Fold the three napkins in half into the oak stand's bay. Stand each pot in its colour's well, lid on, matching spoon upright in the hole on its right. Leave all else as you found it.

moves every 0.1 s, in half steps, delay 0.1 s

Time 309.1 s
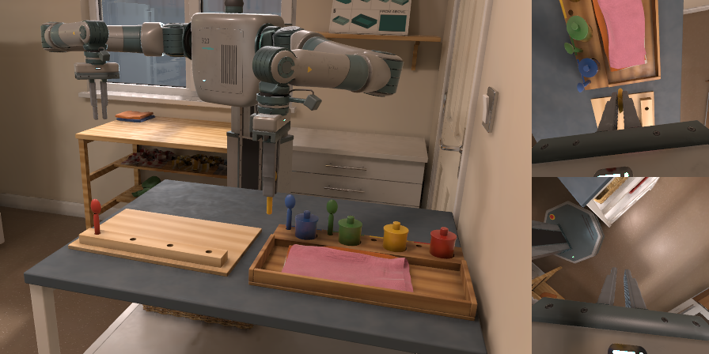C518 R368583651500600499411500454016e314523716 L511591503499600500474500404011e573530561

L625496505e576484547
L625498505500498498500
L627498505500498498500
L625500505
L622500508500498500500
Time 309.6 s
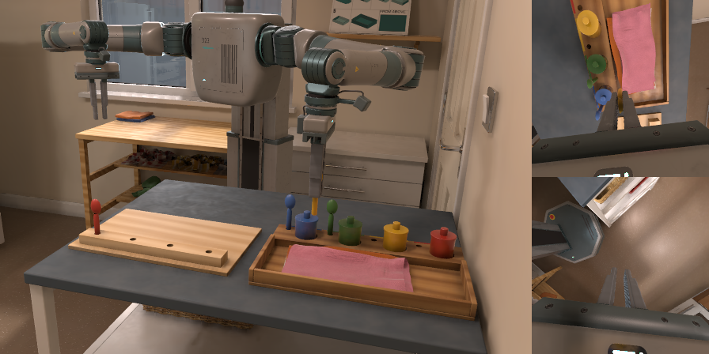C518 R368583651500600500411500454016e314522716 L533591503500600500475500403011e585528569

L618502510500498500500
L609502517
L599506522
L589514536
L580526547
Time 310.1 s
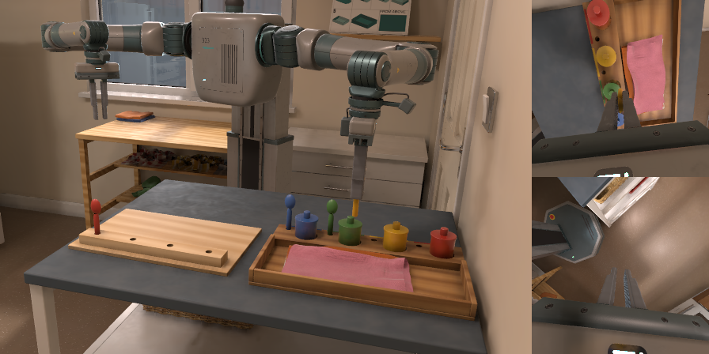C518 R368583651500600500411500454016e314522716 L556592506500600500476500403011e599525580

L566538549
L550550544
L534560532
L521564522
L512550513
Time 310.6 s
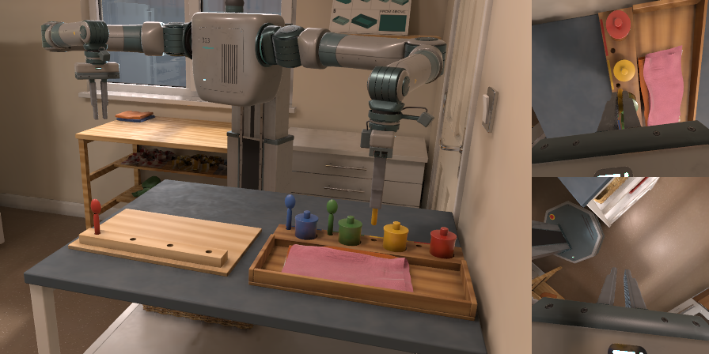C518 R368583651500600500411500454016e314522716 L566602514500600500475500403011e606523588

hold
hold
hold
L498498504
hold
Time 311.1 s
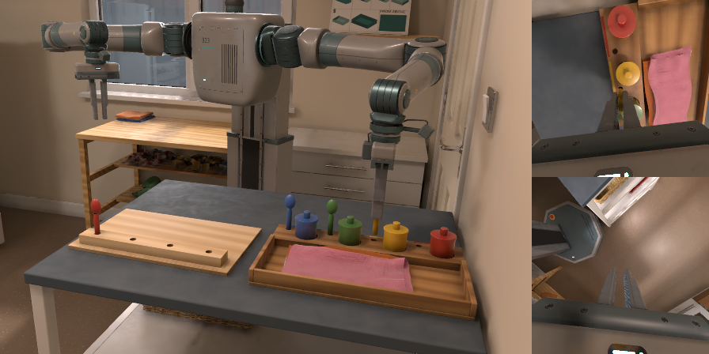C518 R368583651500600500411500454016e314522716 L567606514500600500476500403011e606523589

hold
hold
L496496502
hold
L496496502
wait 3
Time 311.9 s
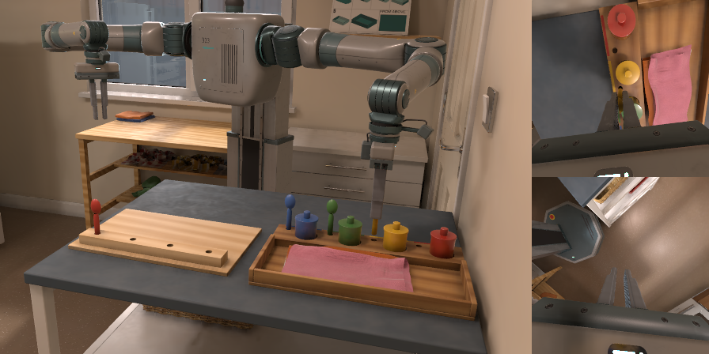C518 R368583651500600500411500454016e314522716 L566606514500600500476500403011e606523588

L500502502
L500506502
L500510502
L500512502
L500514502
L500516504
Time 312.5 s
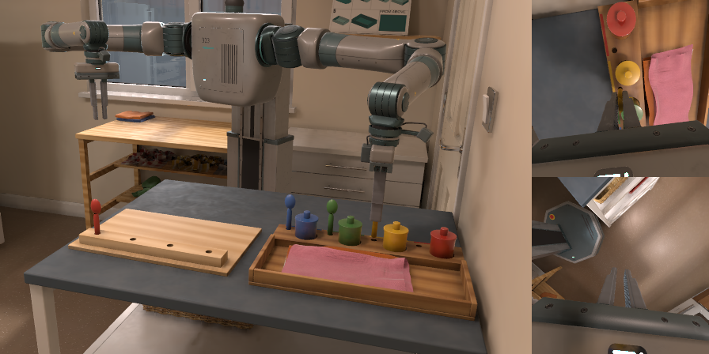C518 R368583651500600500411500454016e314522716 L566608514500600500476500403011e605524588

L500518504
L500518504
L498518502
L498516502
L498514502
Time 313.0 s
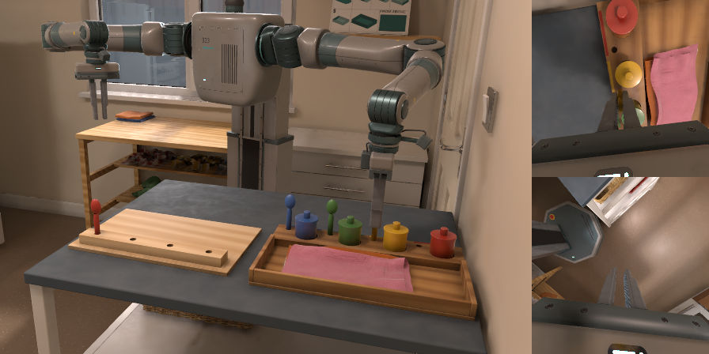C518 R368583651500600500411500454016e314522716 L566612514500600500476500403011e605524587

L500512504
hold
hold
hold
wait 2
L498498502500500500525
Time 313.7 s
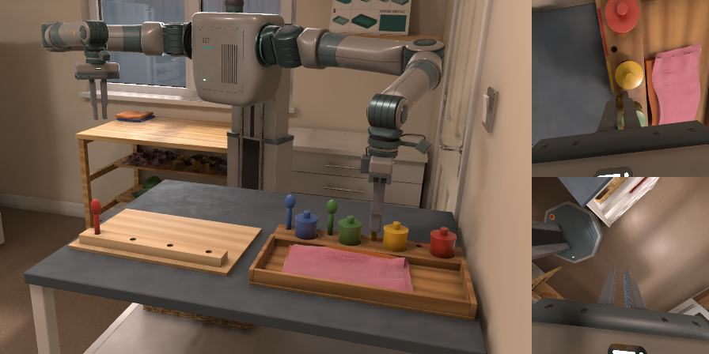C518 R368583651500600500411500454016e314522716 L566614514500600500476500403011e605525587

hold
hold
hold
hold
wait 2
L498472502
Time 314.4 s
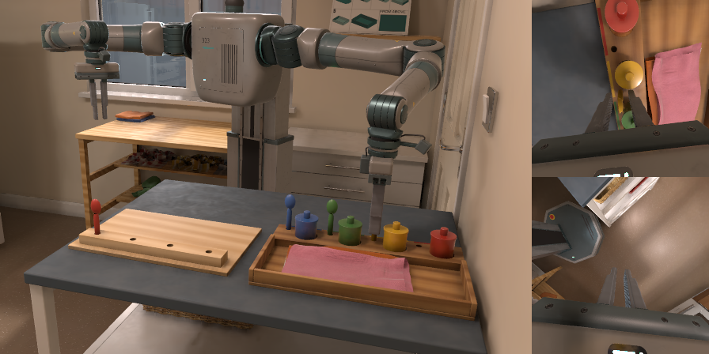C518 R368583651500600500411500454016e314522716 L566614514500600500476500403036e605525587

L496448502
L493424505
L485416506
L469416508
L453424508
